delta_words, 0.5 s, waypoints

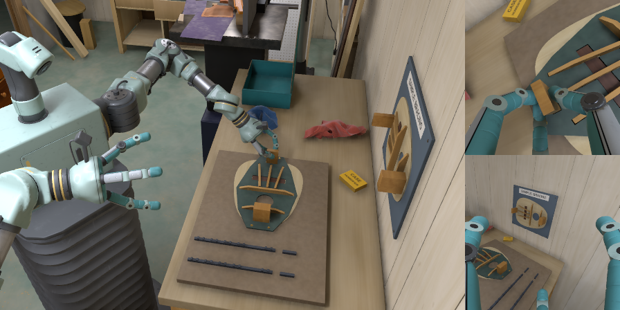R -161 572 622, 95 7 30, 26 33 -91, 142, tips 0 -82 147, 71 41 147, -71 41 147. L 137 965 1147, 66 72 -22, -24 -6 -97, 10, tips 0 17 147, 8 -9 144, -7 -9 144. Base. Camera 1033, 0 65 76, 100 0 0

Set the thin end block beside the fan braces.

R right 0 L left 4 up 8 away 1 open 8t500505500i504498500m496498500 B500500500
